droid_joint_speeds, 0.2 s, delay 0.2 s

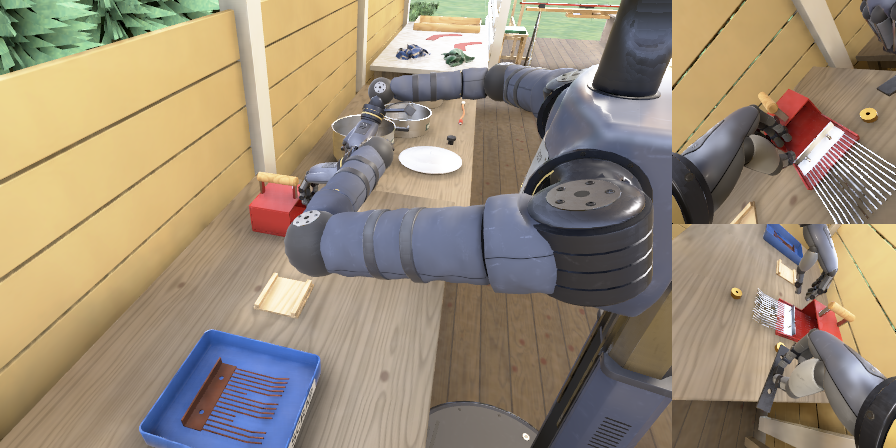R joints 68 64 -77 80 117 -68 -73, 529 -348 81, 0 0 -100, 20 98 0, 4, tips 15 33 124, 16 59 126, 7 45 63, -10 43 56, -22 42 51. L joints 70 1 -88 91 20 -84 80, 552 -127 100, 24 1 -97, -96 17 -23, 15, tips 15 -32 124, 21 -62 125, 4 -61 125, -13 -62 122, -28 -64 109. Torso joints 737. Base. Camera 157 630 628, 35 -74 -57, -91 -42 0

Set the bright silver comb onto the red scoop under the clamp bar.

[0.02, -0.10, 0.00, 0.03, -0.06, -0.01, 0.06, 1.00, 0.000, 0.000, 0.000, 0.000, 0.000, 0.000, 0.000, 0.000, 0.000, 0.000, 0.000, 0.000, 0.000, 0.000, 0.000, -0.03, 0.40, -0.07, 0.36, -0.27, 0.44, -0.04, 0.57, -0.001, 0.087, -0.001, -0.003, -0.078, 0.000, 0.000, -0.085, 0.000, 0.005, -0.060, 0.000, 0.000, -0.072, 0.000, 0.000, 0.000, 0.000, 0.00]
